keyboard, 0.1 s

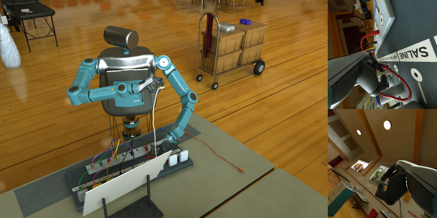R -1 741 1402, 90 44 -2, 44 -90 -1, 1, tips 18 34 107, 19 56 108, 7 45 63. L -45 1174 1301, -15 55 -82, 98 0 -18, 1, tips 17 -34 106, 19 -55 108, 7 -45 63. Base. Camera 1244, 0 53 85, 100 0 0

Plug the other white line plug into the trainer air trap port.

R> x1 L> x1
